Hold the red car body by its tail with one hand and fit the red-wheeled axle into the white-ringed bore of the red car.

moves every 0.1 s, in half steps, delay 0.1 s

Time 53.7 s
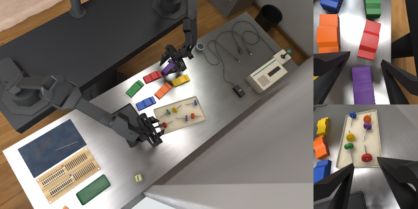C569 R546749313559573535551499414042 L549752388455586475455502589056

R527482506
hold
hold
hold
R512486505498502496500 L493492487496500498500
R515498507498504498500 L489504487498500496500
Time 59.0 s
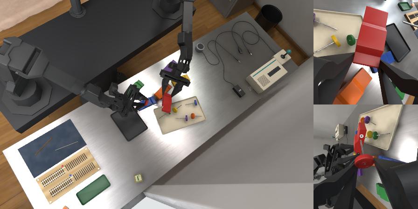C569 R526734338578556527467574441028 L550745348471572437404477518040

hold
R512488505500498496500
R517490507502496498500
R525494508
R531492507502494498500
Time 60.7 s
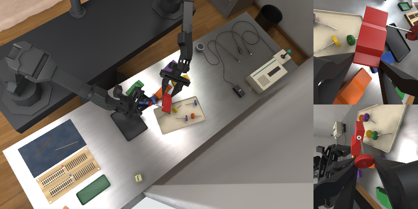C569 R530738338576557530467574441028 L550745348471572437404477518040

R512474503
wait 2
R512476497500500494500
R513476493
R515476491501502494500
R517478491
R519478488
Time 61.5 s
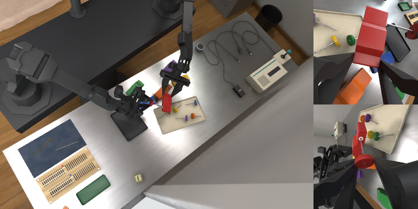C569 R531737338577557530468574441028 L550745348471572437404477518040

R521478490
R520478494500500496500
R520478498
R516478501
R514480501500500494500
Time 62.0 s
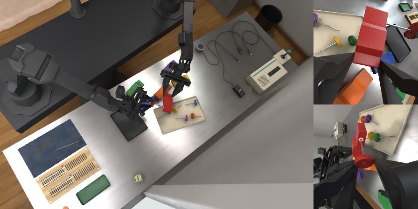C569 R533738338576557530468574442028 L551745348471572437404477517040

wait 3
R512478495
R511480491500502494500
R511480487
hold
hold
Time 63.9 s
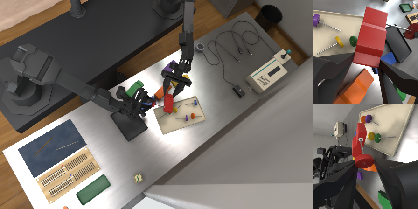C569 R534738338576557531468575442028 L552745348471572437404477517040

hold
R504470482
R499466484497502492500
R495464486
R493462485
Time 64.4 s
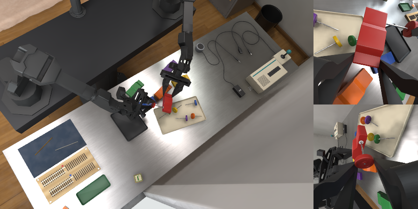C569 R534738337576557531468575442028 L551745348471572437404477518040

hold
hold
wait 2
R509468487500502494500 L493464491
R517474491 L487464491492502501500
R527476490 L483462491
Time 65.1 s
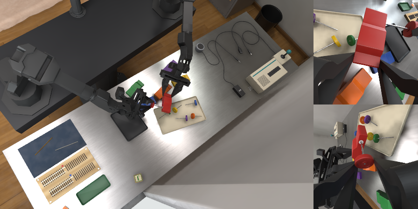C569 R533738337576557531468575441028 L550745348471572437404477518040

R535480489 L479462492492504501500
R537480489 L473462492492506501500
R537482489 L461462495
R537480491 L452462496492510501500
R537482491 L444460497
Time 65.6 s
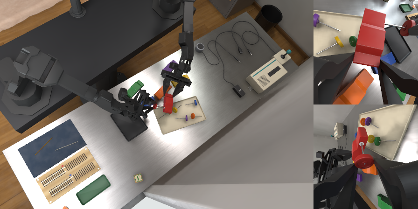C569 R536739336576557531468575442028 L552745347472572436404477517040

R537480491 L438460497
R537482491 L434460498492514501500
R539482491 L428460498
R538482493
R536484495
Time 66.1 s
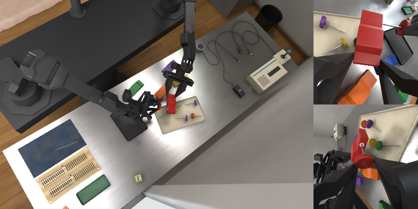C569 R541740335576557531468575441029 L555745347473572436404476514041

R530482498
R524480498
hold
hold
hold
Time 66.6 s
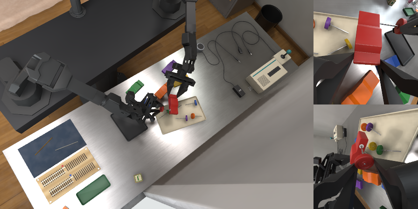C569 R544741334577557530468574441029 L557745347474572436404476513041

R518476504 L396460501492522499500
R522478504 L390460501
R530478503 L384458502492524501500
R535480505 L378458502492526501500
R537480509 L374458502
R537482515 L374456501
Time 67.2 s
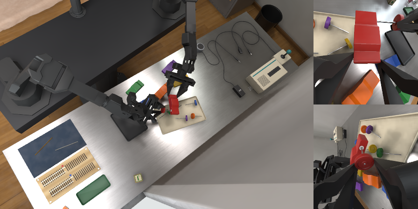C569 R546741332577557529467574442029 L557745347473572436404476514043

R534482523 L380456500
R530484542
hold
R519478563
R515476555501490494500
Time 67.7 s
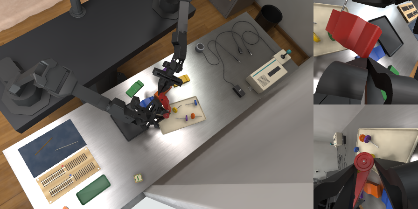C569 R550742327578557526465574443029 L539745349465572440406476525000

hold
hold
R512476553
hold
hold
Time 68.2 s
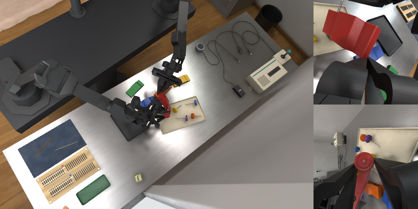C569 R551742327579556526466575443029 L539745349465572440406476525000

R506466498500500494500 L499468492494500500500
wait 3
R508466497
R516458503507502489500
R531444509521502482500
R542434517534502477500
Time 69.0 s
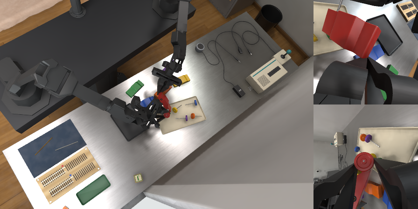C569 R551741327579555527466576444029 L539745350465573441406476526000

R540430523544500476500
R528426520548500476500
R511418515550502476500
R499416512550502474500
R485424507552502476500
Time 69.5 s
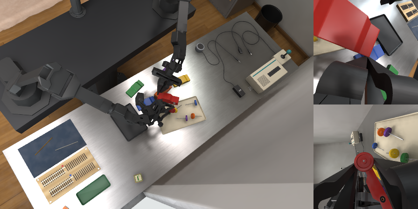C569 R556733332584536540476592469029 L539745350465573441406476526000

R476438500552502478500
R469450491552502480500
R471460486545502480500
hold
hold
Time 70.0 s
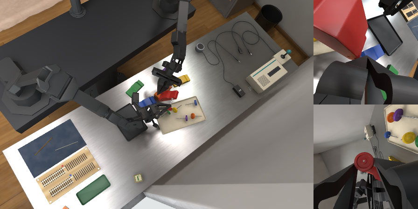C569 R551730333587513548485599501029 L539745350465573441406476526000

hold
hold
R500478494502502496500
hold
hold
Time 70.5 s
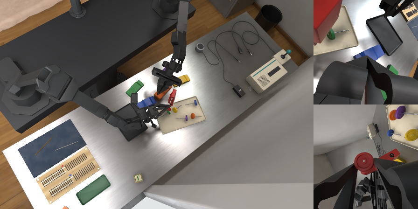C569 R550729333587509548486599506029 L539745350465573441406476526000

hold
R502466498 L488446503482496500540
R502458502501502494500 L477424516472494498540
R502448504 L464400527461490495540
R501440508503502492500 L456382530453486492526
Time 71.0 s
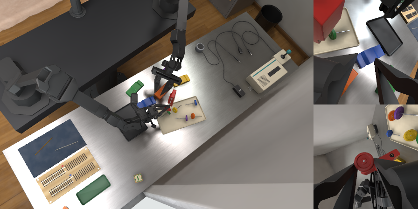C569 R550730333587510548486599506029 L539744351468570436405479525039

R501432510 L462386527451482488500
R499426514503504490500 L474398524451478486500
R499424514503504492500 L486408519452476484500
R497422514503506494500 L495414512454474484500
R497420514503506494500 L499420508458472481500
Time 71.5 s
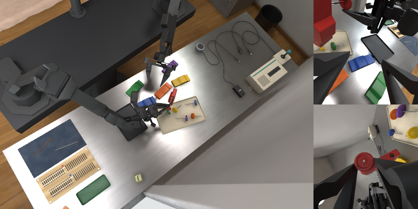C569 R550727333588509546485599508029 L533731356483552416402494516057

R495418512505506494500 L502422504460470481500
R493418515505506492500 L504430502462468481500
R493418515505506494500 L508434497464466481500
R493418517505508494500 L510440495466466479500
R493416517507508493500 L511454493470464478500
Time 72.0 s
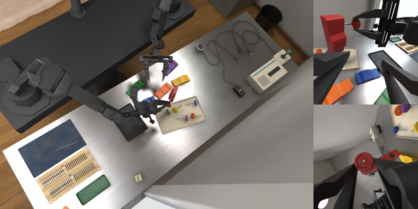C569 R549721335590510542484598512029 L534722356507532406401510496057

R493416517507508493500 L511462489472462478500
R493416517507508493500 L513458487472462480500
R491416515505508494500 L513458487472462480500
R491416517505506494500 L513458487474460482500
R491418517505506494500 L515460487474458482500
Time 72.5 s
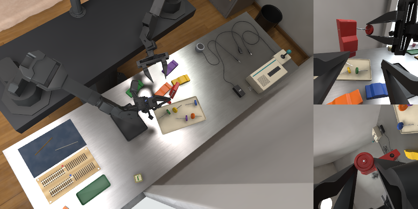C569 R548715336592510537483597517029 L537719355534515407408523469057

R491420517505506494500 L513462487475458484500
R491422515505506494500 L513466487475458488500
R491424515505506494500 L513468489477458490500
R491426513505506492500 L515468489475456492500
R491430513505504492500 L517470491475454494500
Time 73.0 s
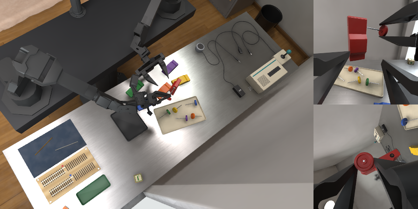C569 R547709338594510533483596521029 L541717353560499420423527442057

R493434513505504492500 L519472490474454498500
R493436513 L519474492474456500500
R493440511503502494500 L516476495474462504500
R493444511 L514476497476468506500
L510476499482478505500
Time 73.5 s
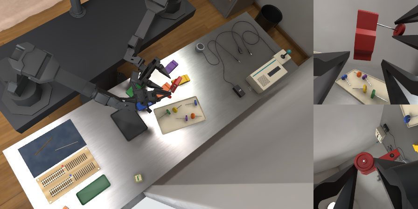C569 R546706339595510531483596524029 L545716351580488442444519419057

hold
hold
hold
L512470497494500502500
L520468494494502504500
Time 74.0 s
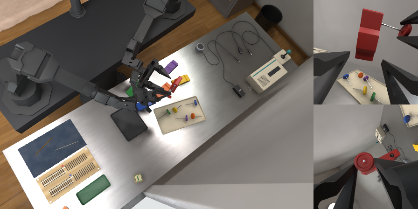C569 R546705339595510530482595524029 L546717351584487448450514415057

L533466489497506508500
L545462484497506510500
L551454482497506508500
L547454480
L537456483
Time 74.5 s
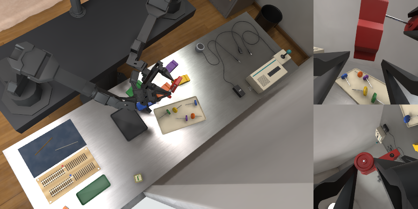C569 R546705339595510530482595524029 L551718348583491444446516417057

L527454488
hold
hold
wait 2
L506434500488500503500
L506420500486500503500
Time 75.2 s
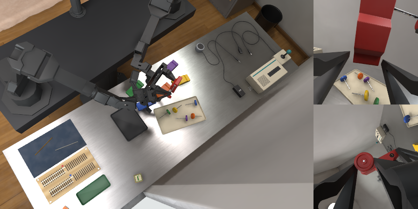C569 R546705339595510530482595524029 L555719346582492444445516418057

L506412500
L508410499
L508418499486498503500
hold
hold
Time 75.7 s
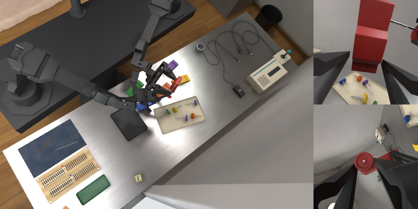C569 R546705339595510530482595524029 L555715346582492444445516418057

L508440503
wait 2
L508448503490498503500
L508452505492498503500
L508456505
L509458507494498500500
L509458507
hold
L508454505
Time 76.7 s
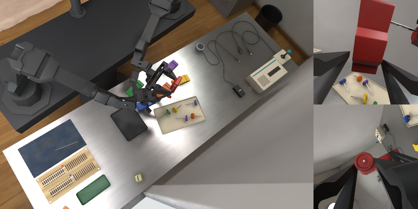C569 R546705339595510530482595524029 L555715346582492444445516418057

hold
hold
L508456505494500500500
L509460507
hold
L508454505492500501460
